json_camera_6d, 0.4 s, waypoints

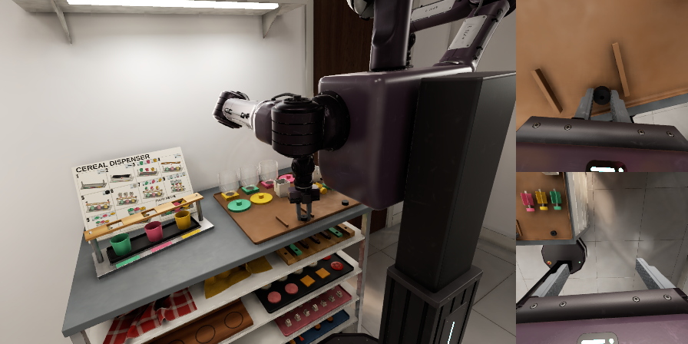R 561 -301 1051, 8 93 36, 85 -25 46, 110. L 177 171 1000, 8 93 36, 99 -10 6, 26. Base. Camera 1355, -8 -93 -36
{"right": {"position": [0.561, -0.301, 1.051], "rotation": [-0.518, -0.273, 0.811, 0.852, -0.250, 0.460], "gripper": 0.110}, "left": {"position": [0.177, 0.171, 1.000], "rotation": [-0.091, -0.353, 0.931, 0.993, -0.104, 0.057], "gripper": 0.026}, "base": [0.000, 0.000, 0.000]}

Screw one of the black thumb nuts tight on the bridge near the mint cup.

{"right": {"position": [0.561, -0.301, 1.051], "rotation": [-0.518, -0.273, 0.811, 0.852, -0.250, 0.460], "gripper": 0.110}, "left": {"position": [0.171, 0.111, 0.977], "rotation": [-0.091, -0.355, 0.931, 0.993, -0.105, 0.057], "gripper": 0.021}, "base": [0.000, 0.000, 0.000]}
